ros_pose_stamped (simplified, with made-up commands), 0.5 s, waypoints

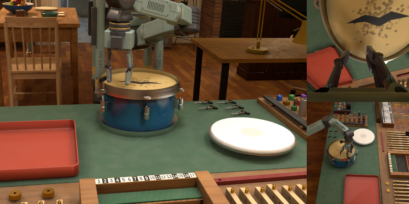R 755 -142 181, 1 0 -100, 34 94 0, 47. Base. Camera 2029 -320 554, -92 21 -33, 21 98 4
pose: {position: {x: 0.7554, y: -0.1416, z: 0.1812}, orientation: {x: 0.175, y: 0.985, z: -0.001, w: 0.004}}
gripper: {position: 0.0475}
base: {forward: 0.0000, left: 0.0000, turn_left: 0.000}

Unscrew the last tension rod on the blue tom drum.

pose: {position: {x: 0.7468, y: -0.1825, z: 0.1812}, orientation: {x: 0.198, y: 0.980, z: -0.001, w: 0.001}}
gripper: {position: 0.0477}
base: {forward: 0.0002, left: -0.0001, turn_left: 0.000}
